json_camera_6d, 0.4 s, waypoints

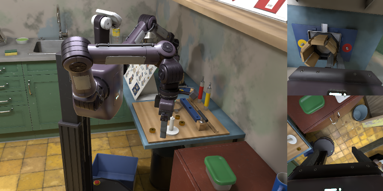R 80 110 988, -5 89 46, -21 44 -87, 110. L 219 -187 1995, 5 88 48, -24 -46 86, 9. Base. Camera 842, 5 -89 -46
{"right": {"position": [0.080, 0.110, 0.988], "rotation": [0.977, 0.137, -0.161, -0.206, 0.438, -0.875], "gripper": 0.110}, "left": {"position": [0.219, -0.187, 1.995], "rotation": [-0.969, 0.157, -0.191, -0.243, -0.455, 0.856], "gripper": 0.009}, "base": [0.000, 0.000, 0.000]}

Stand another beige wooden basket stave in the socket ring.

{"right": {"position": [0.080, 0.110, 0.988], "rotation": [0.977, 0.138, -0.161, -0.206, 0.439, -0.874], "gripper": 0.110}, "left": {"position": [0.219, -0.187, 1.995], "rotation": [-0.969, 0.151, -0.195, -0.244, -0.451, 0.858], "gripper": 0.023}, "base": [0.000, 0.000, 0.000]}
